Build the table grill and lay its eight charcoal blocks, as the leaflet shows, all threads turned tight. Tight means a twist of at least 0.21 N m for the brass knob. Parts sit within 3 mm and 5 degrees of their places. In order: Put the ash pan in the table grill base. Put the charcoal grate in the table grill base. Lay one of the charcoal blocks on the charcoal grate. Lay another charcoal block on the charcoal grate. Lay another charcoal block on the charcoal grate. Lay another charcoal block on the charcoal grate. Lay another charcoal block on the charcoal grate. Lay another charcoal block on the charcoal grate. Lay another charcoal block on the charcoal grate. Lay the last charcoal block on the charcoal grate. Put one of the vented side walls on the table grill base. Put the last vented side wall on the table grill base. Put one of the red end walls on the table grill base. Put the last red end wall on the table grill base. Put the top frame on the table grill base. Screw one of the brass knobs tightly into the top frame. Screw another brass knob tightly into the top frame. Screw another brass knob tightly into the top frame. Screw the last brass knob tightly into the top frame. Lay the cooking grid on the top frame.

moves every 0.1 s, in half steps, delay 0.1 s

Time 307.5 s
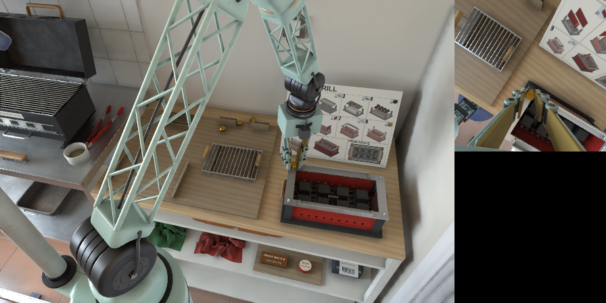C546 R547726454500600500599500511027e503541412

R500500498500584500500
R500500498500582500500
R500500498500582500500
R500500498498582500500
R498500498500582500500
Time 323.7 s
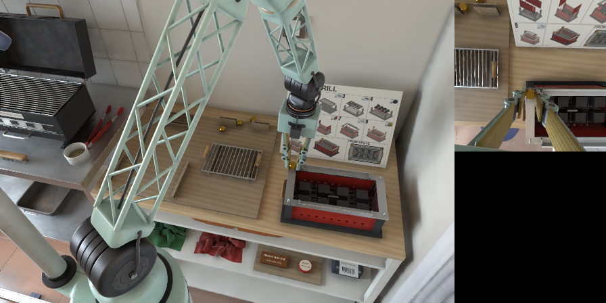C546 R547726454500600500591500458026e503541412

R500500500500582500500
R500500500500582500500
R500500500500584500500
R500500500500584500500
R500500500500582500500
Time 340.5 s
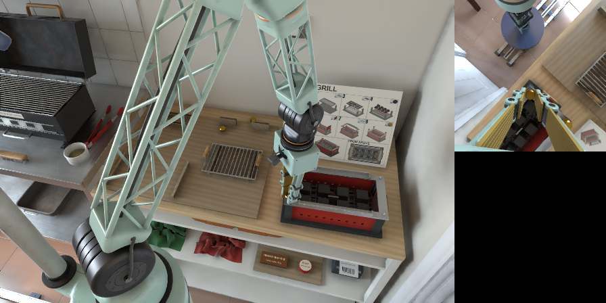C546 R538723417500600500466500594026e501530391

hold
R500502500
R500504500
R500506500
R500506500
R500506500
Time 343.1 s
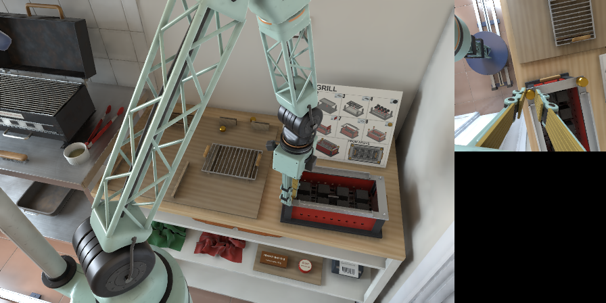C546 R538726417500600500563500578026e503532393

R500500500502582500500
R500500500500582500500
R500500500500582500500
R500500500500582500500
R500500500500582500500
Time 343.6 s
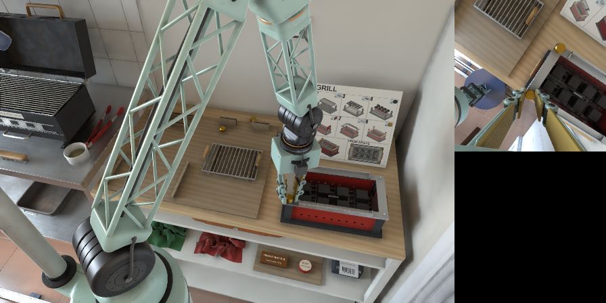C546 R538726417500600500599500513026e503532393

R500500500500582500500
R500500500500582500500
R498500500500584500500
R498500500500584500500
R498500500500582500500
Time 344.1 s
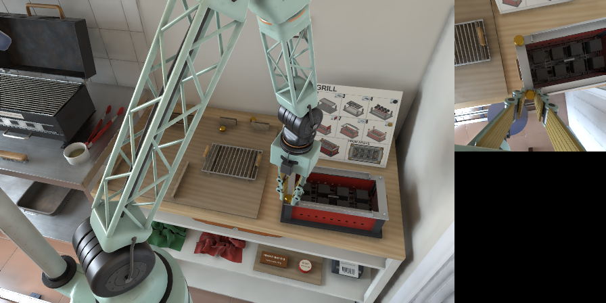C546 R538726417500600499580500440026e503532393

R498500500500582500500
R498500500500582502500
R498500500502582502500
R498500500500582500500
R498500500500584500500
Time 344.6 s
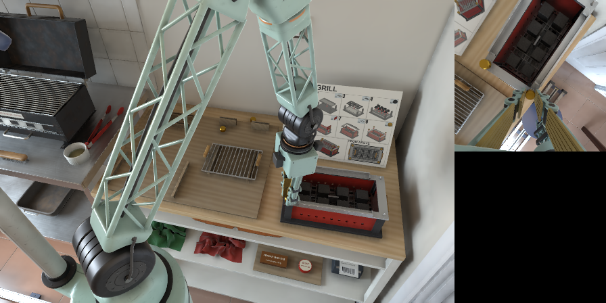C546 R538726417500600500515500401026e503532393

R498500500500584500500
R498500500502582502500
R498500500500582500500
R498500500500582500500
R498500500500582500500
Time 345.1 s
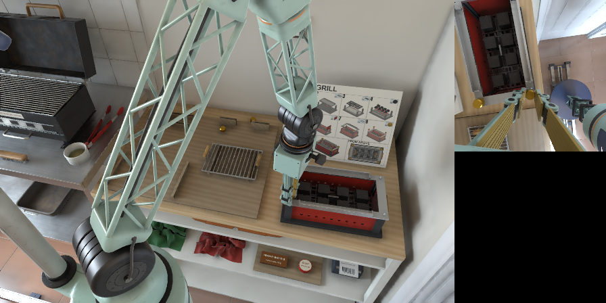C546 R538726417500600500442500419026e503532393

R498500500502582502500
R498500500502584500500
R498500500500584500500
R500500500498582500500
R498500500500580500500
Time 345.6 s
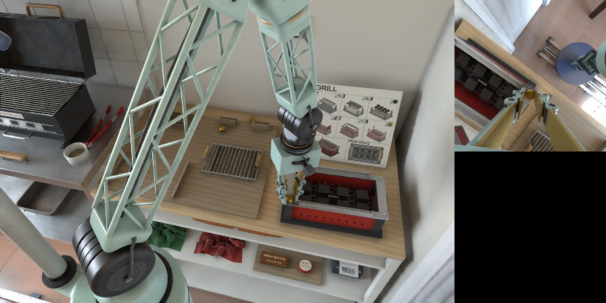C546 R538726417500600500401500483026e503532393

R498500500500582500500
R500500500500582500500
R500500500500568500500
R500500500500548500510
R500500500500528500509
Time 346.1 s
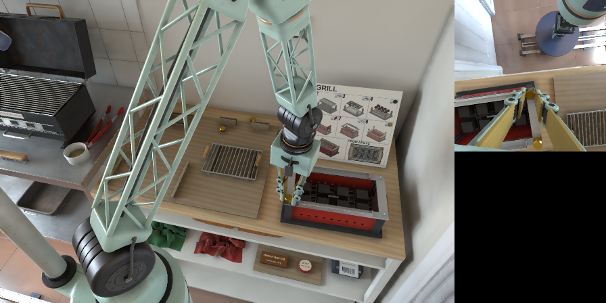C546 R538726417500600500415500553026e503532393

R500500500500512500500
R500500500
hold
R500500500500478500500
R500500500500446500500
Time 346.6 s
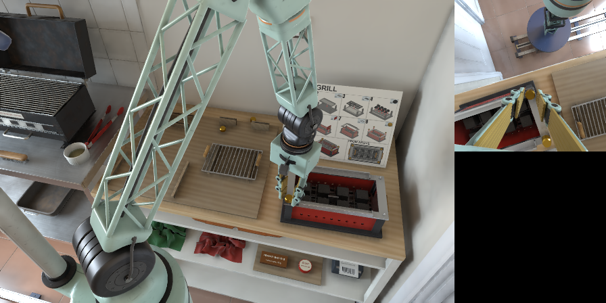C546 R538726417500600500423500564035e503532393

R500500500500424500500
R500500500500416500500
R500500500500416500500
R500500500500418500500
R500500500500418500500
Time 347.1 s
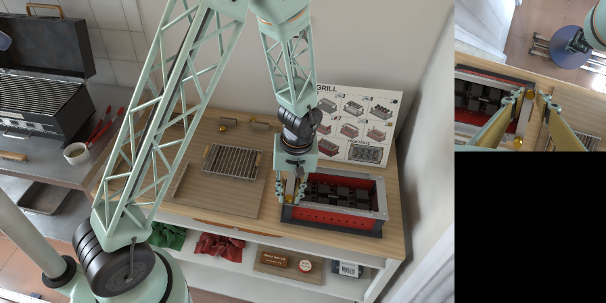C546 R538726417500600500400500504035e503532393

R500500500500418500500
R500500500500418500500
R500500500500418500500
R500500500500416500500
R500500500500418500500
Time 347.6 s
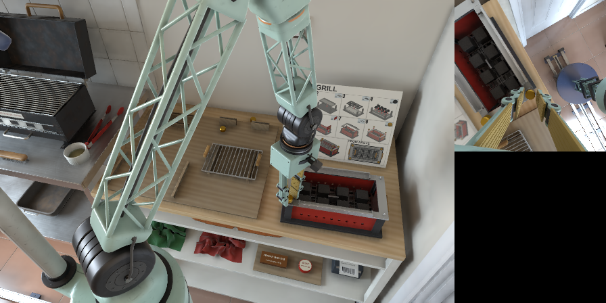C546 R538726417500600500426500433035e503532393

R500500500500418500500
R500500500500418500500
R500500500500418500500
R500500500500418500500
R500500500500416500500
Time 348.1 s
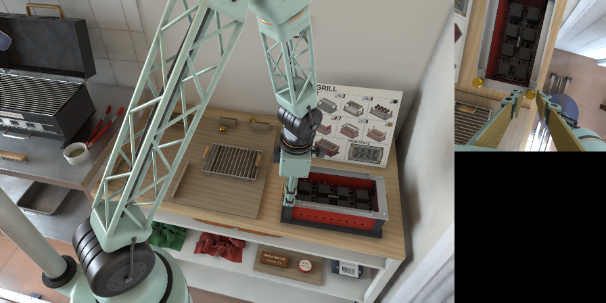C546 R538726417500600500493500400035e503532393

R500500500498418500500
R500500500498418500500
R500500500500418500500
R500500498500418500500
R500500500500418500500
